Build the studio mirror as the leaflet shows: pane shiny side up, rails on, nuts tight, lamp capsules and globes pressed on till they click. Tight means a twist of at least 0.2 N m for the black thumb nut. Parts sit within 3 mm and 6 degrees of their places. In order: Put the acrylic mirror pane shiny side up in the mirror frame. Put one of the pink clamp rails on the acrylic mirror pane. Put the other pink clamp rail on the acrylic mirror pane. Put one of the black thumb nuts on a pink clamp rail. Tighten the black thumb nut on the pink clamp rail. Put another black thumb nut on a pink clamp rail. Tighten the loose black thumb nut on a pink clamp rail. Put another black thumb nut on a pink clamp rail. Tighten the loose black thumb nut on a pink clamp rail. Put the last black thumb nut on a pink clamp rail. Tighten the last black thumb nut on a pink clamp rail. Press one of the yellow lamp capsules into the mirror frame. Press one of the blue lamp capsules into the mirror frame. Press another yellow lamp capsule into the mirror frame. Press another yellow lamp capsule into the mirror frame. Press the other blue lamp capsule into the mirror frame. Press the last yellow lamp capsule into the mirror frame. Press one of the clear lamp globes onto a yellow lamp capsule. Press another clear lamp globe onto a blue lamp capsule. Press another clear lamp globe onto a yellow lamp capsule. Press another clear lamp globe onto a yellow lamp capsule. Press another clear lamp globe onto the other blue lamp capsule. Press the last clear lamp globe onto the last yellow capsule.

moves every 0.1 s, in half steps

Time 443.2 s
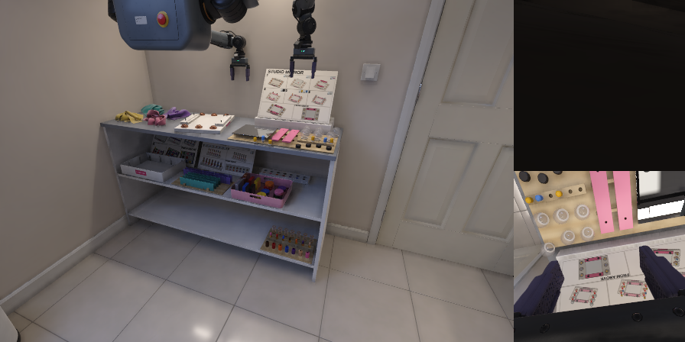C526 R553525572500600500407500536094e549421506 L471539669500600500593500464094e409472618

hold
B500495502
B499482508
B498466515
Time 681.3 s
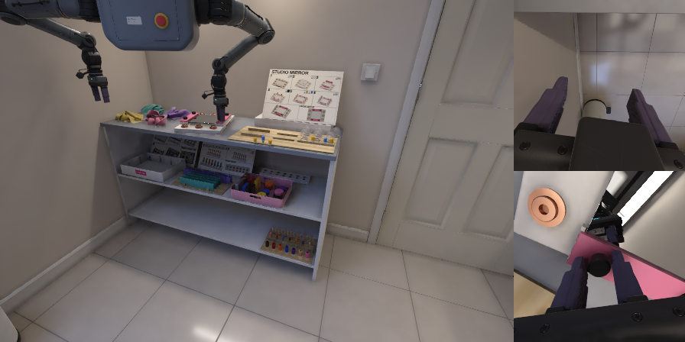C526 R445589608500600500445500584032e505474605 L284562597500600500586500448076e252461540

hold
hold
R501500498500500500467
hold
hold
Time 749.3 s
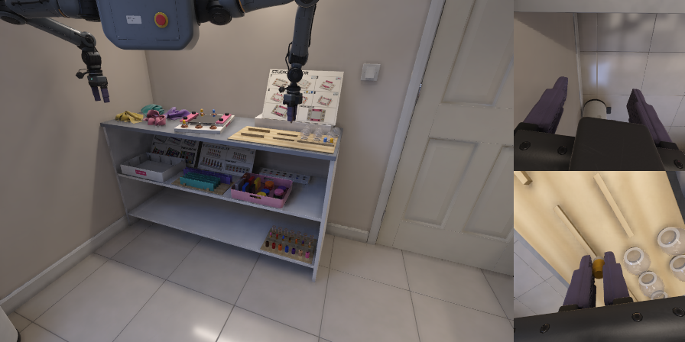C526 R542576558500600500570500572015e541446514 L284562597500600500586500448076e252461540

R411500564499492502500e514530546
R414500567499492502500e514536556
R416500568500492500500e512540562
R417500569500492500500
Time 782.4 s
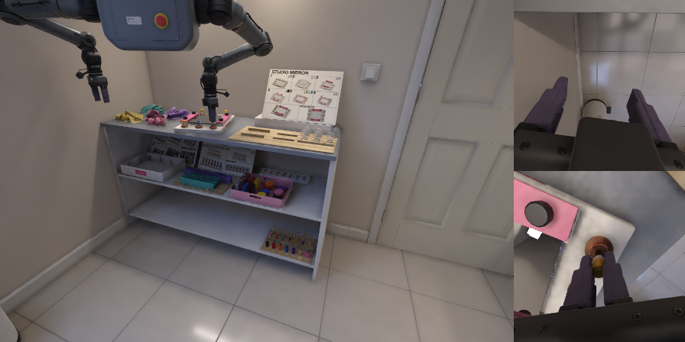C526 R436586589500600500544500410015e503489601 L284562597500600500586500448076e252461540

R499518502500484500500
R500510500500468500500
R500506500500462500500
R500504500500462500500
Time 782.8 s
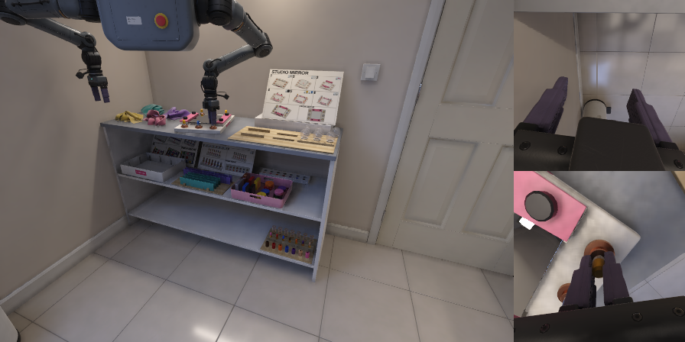C526 R436589589500600500561500421015e503490601 L285562597500600500586500448076e252461540

R500504500500462500500
R500502500500466500500e495492507
R500502500500478500500
R500500500
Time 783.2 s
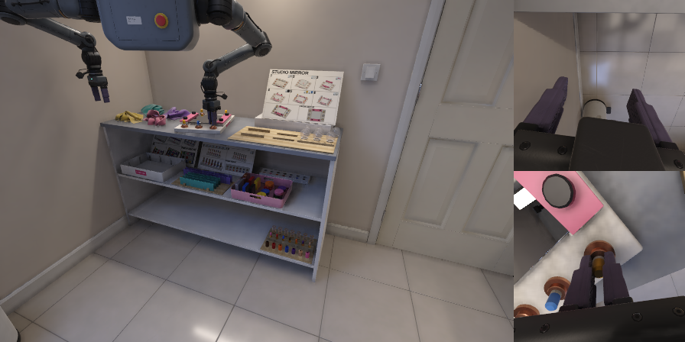C526 R436590589500600500578500438015e502489602 L284562597500600500586500448076e252461540

hold
hold
R500506500
R500512500
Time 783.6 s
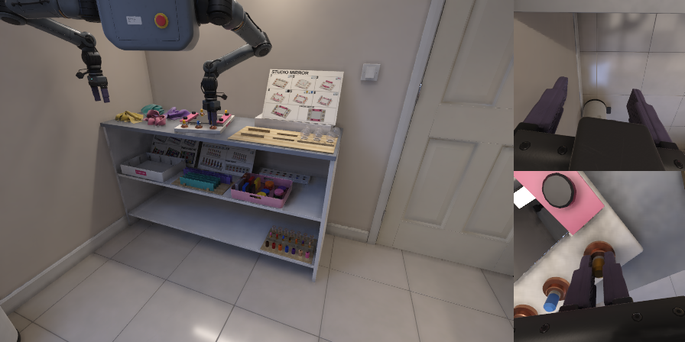C526 R436590589500600500578500438015e502489602 L284562597500600500586500448076e252461540

R500514500
R500514500
R500520500
R500522500
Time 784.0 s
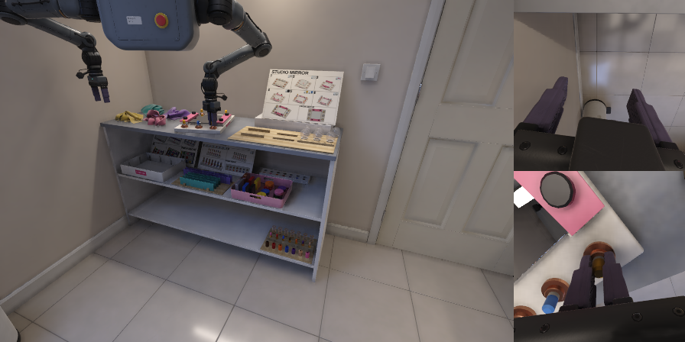C526 R436591589500600500579500438015e502489602 L285562598500600500586500448076e252461540

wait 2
R500514500
R500506500
R500500500
R500496500
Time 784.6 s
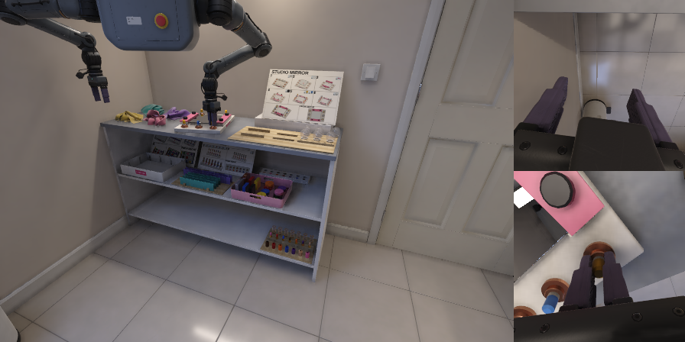C526 R436591589500600500579500438015e502489602 L284562597500600500586500448076e252462540

hold
hold
R500496500500500500514
hold
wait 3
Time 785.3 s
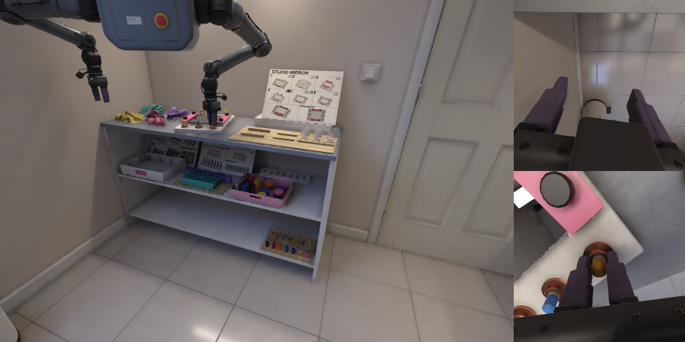C526 R436591589500600500578500438028e502489602 L284562597500600500586500448076e252461540

hold
hold
hold
R502480501
R502458501
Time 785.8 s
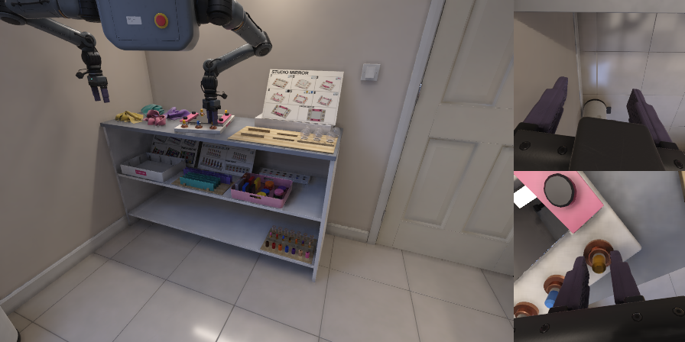C526 R436587589500600500578500438029e502488602 L284562597500600500586500448076e252461540

R506438502500502500500e510460510
R516430502500506500500e521452505
R539442503500512500500
R565462502500518500526
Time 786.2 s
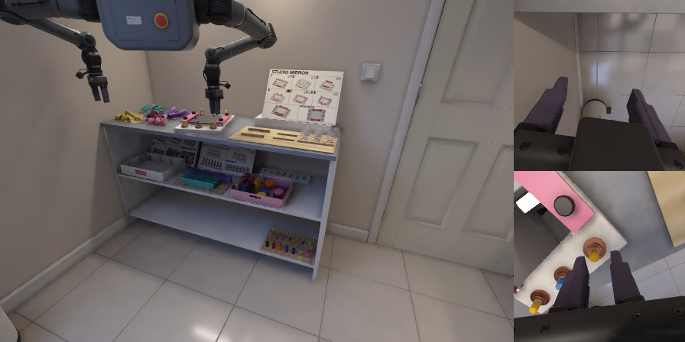C526 R441575589500600500575500434029e508479602 L284562597500600500586500448076e252461540

R585482504498526499500
R599496506498530499500
R604500502500532500500
R608500500500532500500
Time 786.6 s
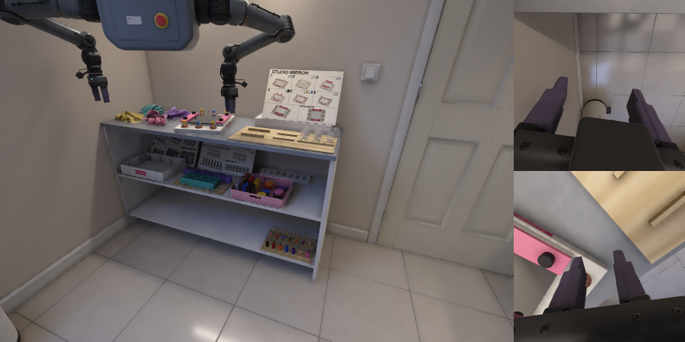C526 R461573590500600500559500419035e528473583 L284562597500600500586500448076e252461540

R607500497500532500500
R607500494500534500500
R608502488500534500500
R608502485500532500500
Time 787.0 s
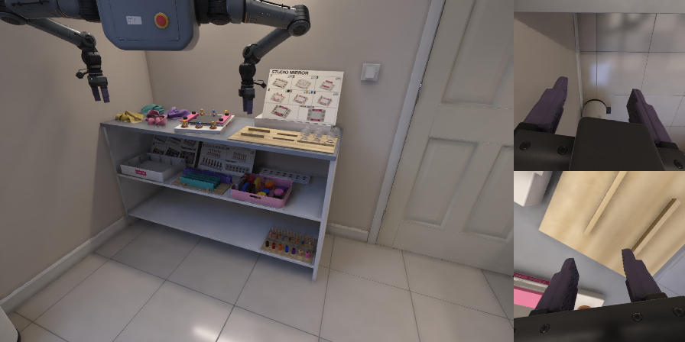C526 R488573589500600500534500406055e541467558 L284562597500600500586500448076e252461540

R606500482500534500500
R604500478500534500500
R604500473501534498500
R604500470501534498500e500482410
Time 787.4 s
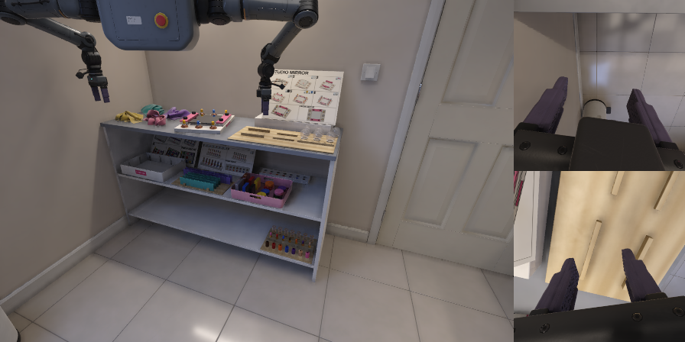C526 R512573584500600500508500400055e545461536 L284562597500600500586500448076e252461540

R602500466500534500500e494486418
R601500461500534500500e490488427
R598500459500532500500e490486437
R597500453500532500500e489490443
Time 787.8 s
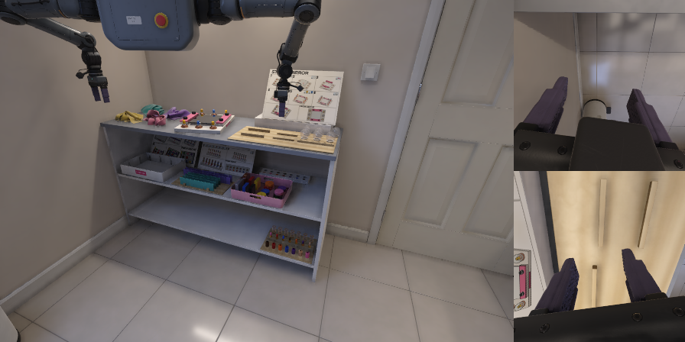C526 R534573575499600500483500401055e543458519 L284562597500600500586500448076e252461540

R595500452500532500500e488490450
R591500451500532500500e489492463
R580504456501528498500e492492470
R569508461500524497500e494498484
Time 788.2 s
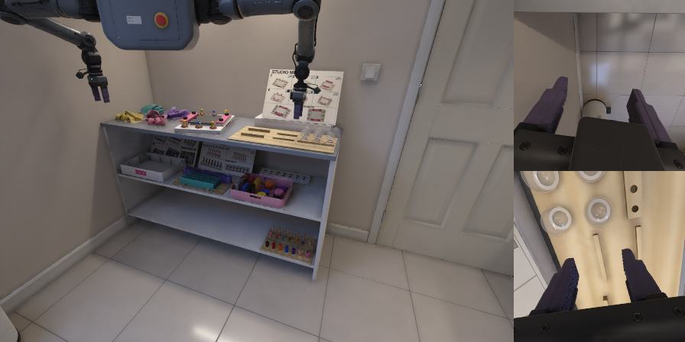C526 R553574565500600500461500408055e541456510 L285562597500600500586500448076e252461540

R555522468498520499500e501502496
R543534474500514500500e503510507
R525534486500508500500
R512526494
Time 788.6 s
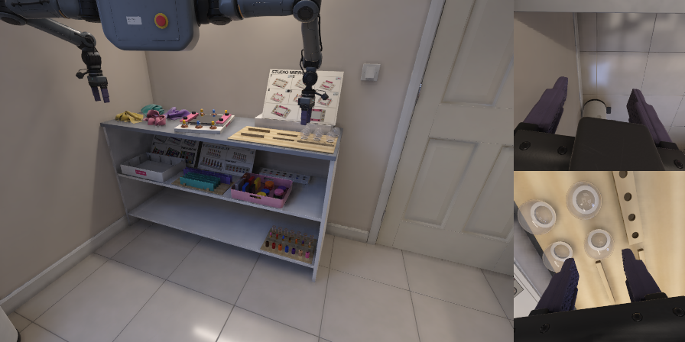C526 R561580560500600500453500412055e541457512 L284562597500600500586500448076e252462540

R503514500
hold
R500500500
hold
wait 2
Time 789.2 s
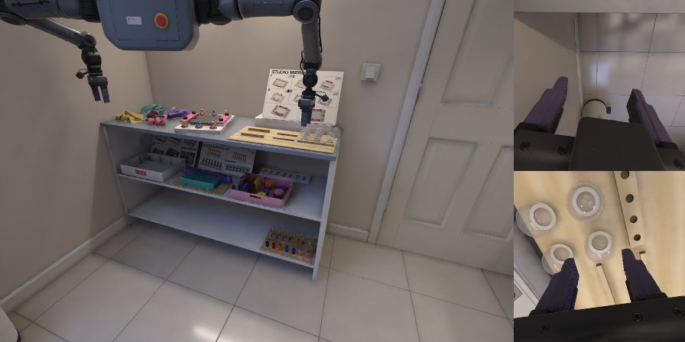C526 R561581560500600500453500412055e542458513 L284562597500600500586500448076e252461540

R500518500
R498538499
R497552500e509508546
R500554500e513504561
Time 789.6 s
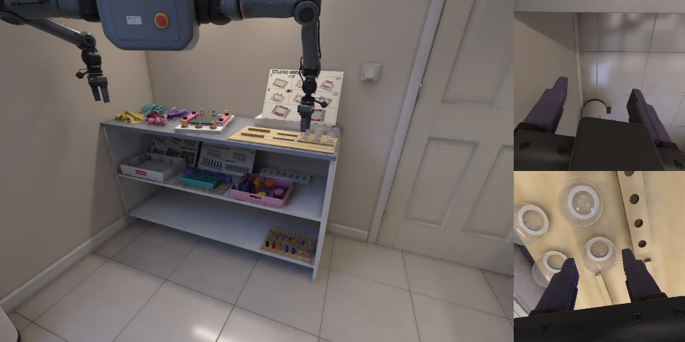C526 R561590560500600500453500412055e543459519 L284562597500600500586500448076e252461540

R500544500e508502552
R500530497
R501514498501502498500
hold
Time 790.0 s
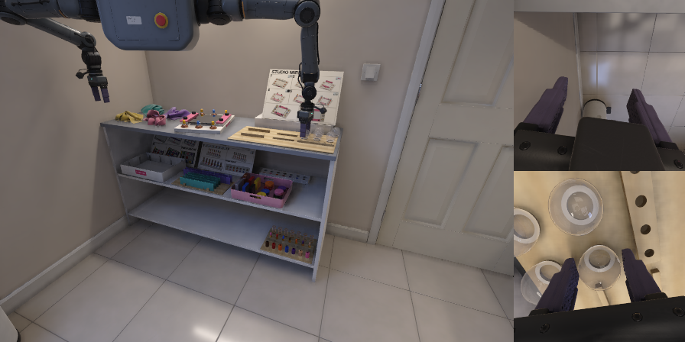C526 R561596560500600500452500412055e544460527 L284562597500600500586500448076e252461540

R500498500500500500500
hold
R500500500
R500500500500500500460
R500500500500500500460
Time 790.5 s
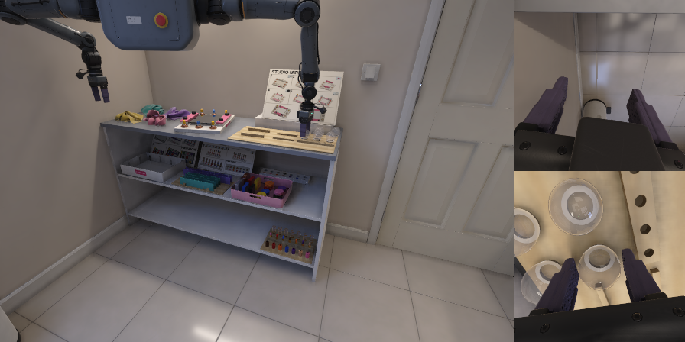C526 R561595560500600500452500412055e544460527 L284562597500600500586500448076e252461540

R500500500500500500460
R500500500500500500460
R500500500500500500490
R500500500500500500490
R500500500500500500490
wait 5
R500480500
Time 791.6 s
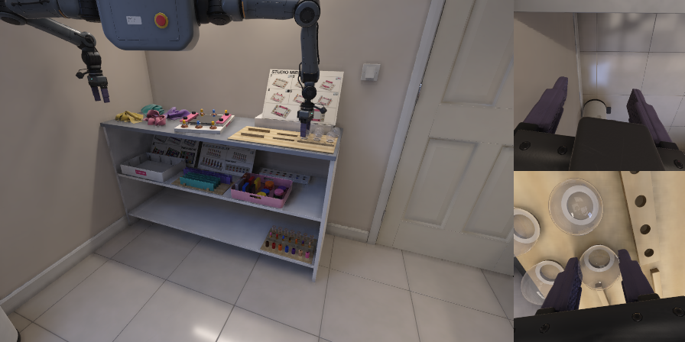C526 R561595560500600500452500412046e544460527 L284562597500600500586500448076e252461540

R499456502e496476471 Le500500500
R500432500
R496420502
R481424513
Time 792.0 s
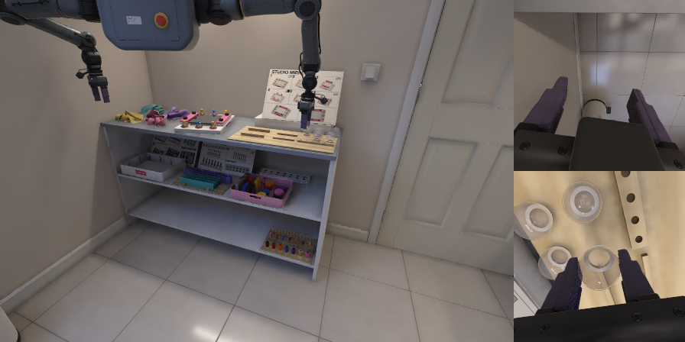C526 R561584560500600500452500412046e543454517 L284562597500600500586500448076e252461540

R460440528
R440466543
R427488551
R416498561
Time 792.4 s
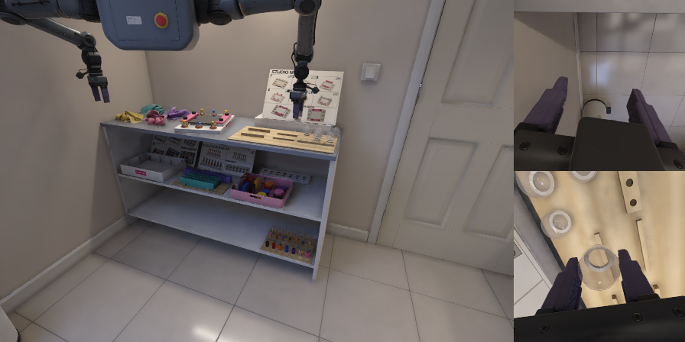C526 R549573569500600500452500412046e542452516 L284562597500600500586500448076e252461540

R411500564
R408500565
R408500565
R409500563
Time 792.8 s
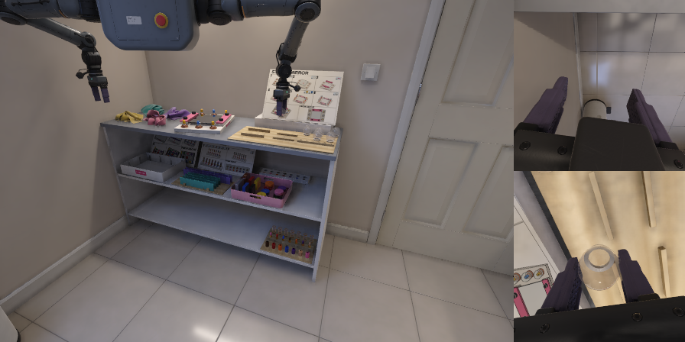C526 R528573583500600500452500412046e544457528 L284562597500600500586500448076e252461540

R411500564
R411500564
R411500564
R408500565
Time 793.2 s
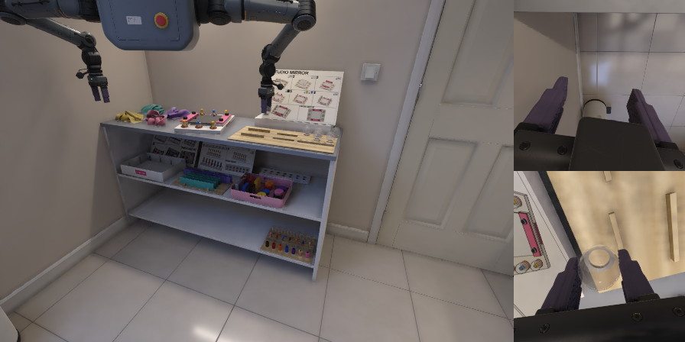C526 R509573597500600500452500412046e544464546 L284562597500600500586500448076e252461540

R408500565e478528602
R409500563e471518604
R412500566e462520603
R411500564e452518603
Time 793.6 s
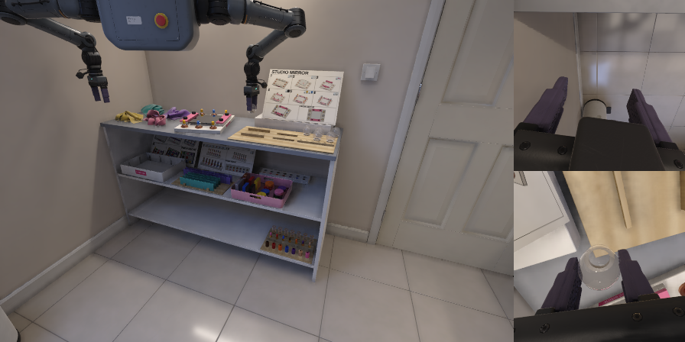C526 R488573611500600500452500412046e537469569 L284562597500600500586500448076e252461540

R409500563e445516599
R409498563e440514592
R409500563
R410500566
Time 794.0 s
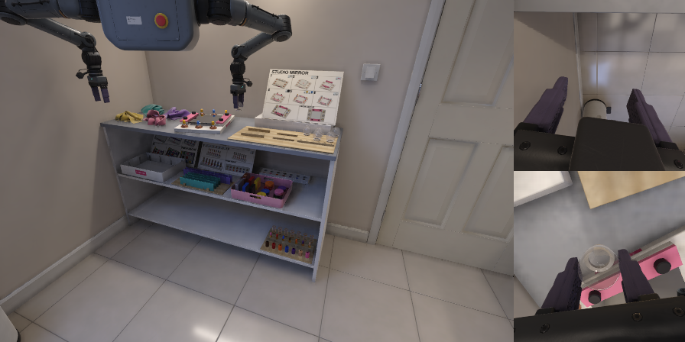C526 R471573623500600500452500412046e524472589 L284562597500600500586500448076e252461540

R409500563
R409500563
R411500564
R411498564e411506557
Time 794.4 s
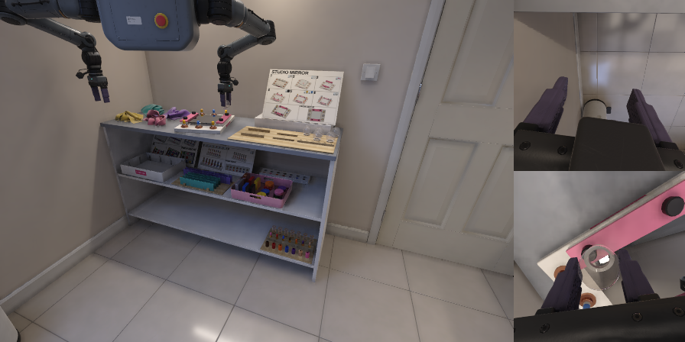C526 R448573639500600499452499412046e505476605 L284562597500600500586500448076e252461540

R411498564e403500554
R408500565
R409500563
R413500561
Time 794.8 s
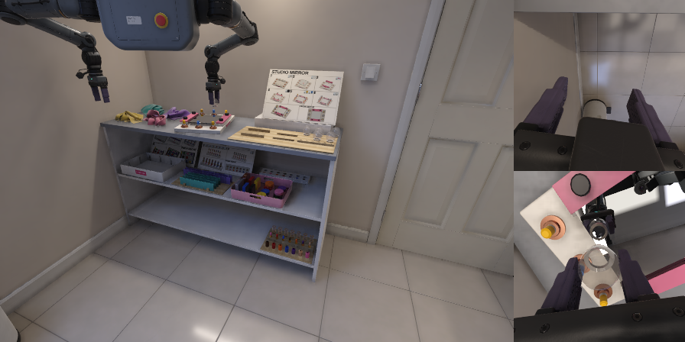C526 R428573653500600499452499412046e483477615 L284562597500600500586500448076e252461540

R417500559
R427500551
R440504543
R450512536
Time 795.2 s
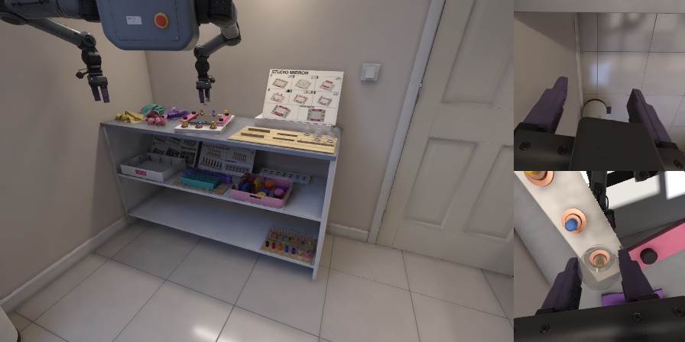C526 R411573664500600499452499412046e460477618 L284562597500600500586500448076e252461540

R457522531
R471526521
R488524511
R497514505
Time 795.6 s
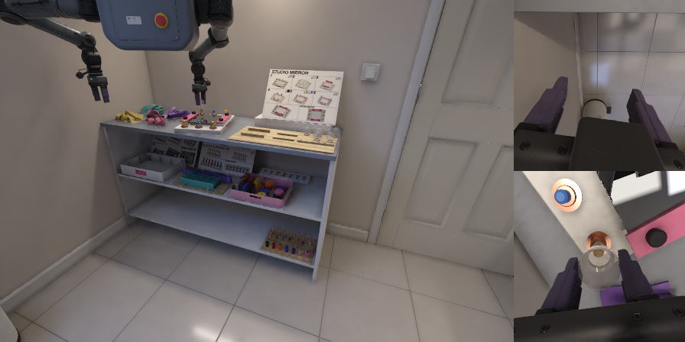C526 R405578669500600500452499412046e446480616 L284562597500600500586500448076e252461540

hold
R500500500
hold
hold
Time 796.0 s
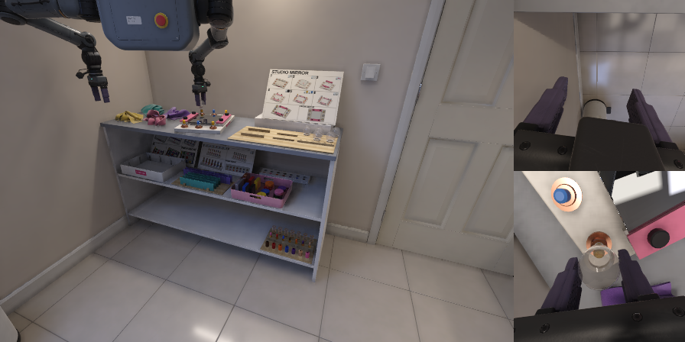C526 R405579669500600500452500412046e446481616 L284562597500600500586500448076e252461540

hold
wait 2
R499520502
R499538502
R496540499
